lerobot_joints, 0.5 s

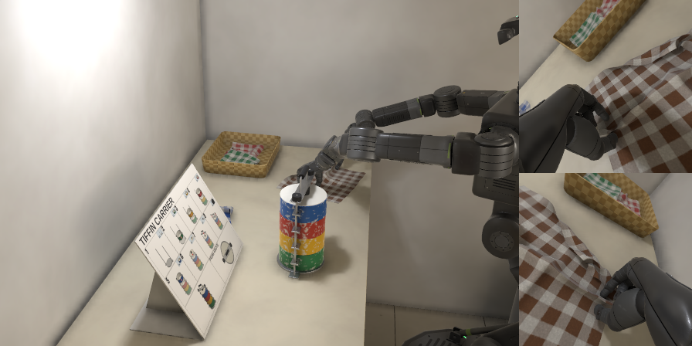R joints 79 24 -99 53 73 -37 31, 676 -169 14, -1 6 -100, 99 17 0, 5, tips 15 32 124, 16 60 125, 7 44 73, -10 40 65, -21 39 59. L joints 87 11 -116 61 60 -45 78, 643 55 14, 0 -5 -100, -100 -7 1, 11, tips 16 -29 124, 16 -67 125, 6 -44 71, -10 -41 64, -22 -40 58. Torso joints 299. Base. Camera -273 1585 954, 54 -72 -44, -80 -60 0
{"right_j1.pos": 78.9, "right_j2.pos": 24.1, "right_j3.pos": -99.0, "right_j4.pos": 53.1, "right_j5.pos": 72.9, "right_j6.pos": -36.6, "right_j7.pos": 31.5, "right_grip.pos": 5, "right_thumb_x.pos": 15.3, "right_thumb_y.pos": 31.8, "right_thumb_z.pos": 123.8, "right_index_x.pos": 15.7, "right_index_y.pos": 59.9, "right_index_z.pos": 124.8, "right_middle_x.pos": 6.6, "right_middle_y.pos": 43.5, "right_middle_z.pos": 73.0, "right_ring_x.pos": -9.8, "right_ring_y.pos": 40.0, "right_ring_z.pos": 64.7, "right_little_x.pos": -21.3, "right_little_y.pos": 39.3, "right_little_z.pos": 58.6, "left_j1.pos": 86.8, "left_j2.pos": 10.8, "left_j3.pos": -116.2, "left_j4.pos": 60.8, "left_j5.pos": 59.7, "left_j6.pos": -45.0, "left_j7.pos": 77.8, "left_grip.pos": 12, "left_thumb_x.pos": 15.6, "left_thumb_y.pos": -29.4, "left_thumb_z.pos": 123.6, "left_index_x.pos": 15.6, "left_index_y.pos": -67.5, "left_index_z.pos": 124.7, "left_middle_x.pos": 6.0, "left_middle_y.pos": -43.7, "left_middle_z.pos": 71.5, "left_ring_x.pos": -9.6, "left_ring_y.pos": -40.8, "left_ring_z.pos": 63.7, "left_little_x.pos": -21.6, "left_little_y.pos": -39.5, "left_little_z.pos": 58.1, "t1.pos": 299.5, "forward.pos": 0.0, "left.pos": 0.0, "turn_left.pos": 0.0}

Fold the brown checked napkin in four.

{"right_j1.pos": 78.8, "right_j2.pos": 24.0, "right_j3.pos": -99.0, "right_j4.pos": 52.8, "right_j5.pos": 72.9, "right_j6.pos": -36.6, "right_j7.pos": 31.3, "right_grip.pos": 7, "right_thumb_x.pos": 15.3, "right_thumb_y.pos": 31.3, "right_thumb_z.pos": 123.8, "right_index_x.pos": 15.9, "right_index_y.pos": 61.6, "right_index_z.pos": 125.0, "right_middle_x.pos": 6.5, "right_middle_y.pos": 43.6, "right_middle_z.pos": 72.3, "right_ring_x.pos": -9.9, "right_ring_y.pos": 39.9, "right_ring_z.pos": 64.7, "right_little_x.pos": -20.6, "right_little_y.pos": 38.8, "right_little_z.pos": 58.2, "left_j1.pos": 86.5, "left_j2.pos": 10.7, "left_j3.pos": -116.3, "left_j4.pos": 60.5, "left_j5.pos": 59.8, "left_j6.pos": -44.9, "left_j7.pos": 77.7, "left_grip.pos": 0, "left_thumb_x.pos": 15.7, "left_thumb_y.pos": -39.3, "left_thumb_z.pos": 122.2, "left_index_x.pos": 16.1, "left_index_y.pos": -57.7, "left_index_z.pos": 123.3, "left_middle_x.pos": 6.3, "left_middle_y.pos": -43.7, "left_middle_z.pos": 66.1, "left_ring_x.pos": -9.6, "left_ring_y.pos": -40.8, "left_ring_z.pos": 58.5, "left_little_x.pos": -20.8, "left_little_y.pos": -40.5, "left_little_z.pos": 54.3, "t1.pos": 299.3, "forward.pos": 0.0, "left.pos": -0.1, "turn_left.pos": 0.0}
